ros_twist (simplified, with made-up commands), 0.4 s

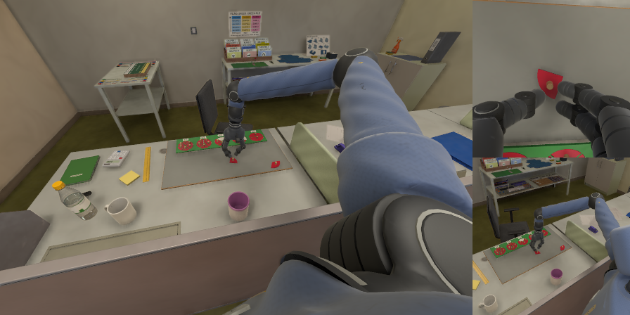R 770 -456 66, 2 7 -100, 40 91 7, 15, tips 0 -19 176, 15 18 178, -15 18 178. Base. Head -34 42. Camera 127 -54 717, 62 -41 -67, -55 -83 0

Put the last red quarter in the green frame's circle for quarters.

twist: {linear: {x: 0.000, y: -0.003, z: -0.028}, angular: {x: 0.00, y: 0.00, z: -0.01}}
gripper: {position: 0.015}
thumb: {thumb_x: 0.000, thumb_y: 0.000, thumb_z: 0.000}
index: {index_x: 0.000, index_y: 0.000, index_z: 0.000}
middle: {middle_x: 0.000, middle_y: 0.000, middle_z: 0.000}
cmd_vel: {linear: {x: 0.000, y: 0.000}, angular: {z: 0.000}}
head: {pan: 0.00, tilt: 0.00}
